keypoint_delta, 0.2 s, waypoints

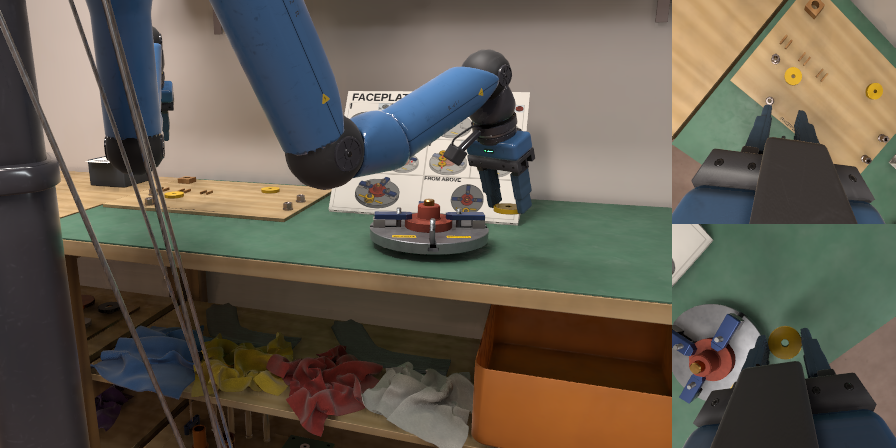R 288 231 999, 28 93 24, 65 0 -76, 47. L -414 158 1401, -8 89 44, 98 0 19, 35. Base. Camera 337, 0 26 97, 100 1 0

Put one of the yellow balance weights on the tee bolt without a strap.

R443488508496500496491501518 L500500500 B500500500
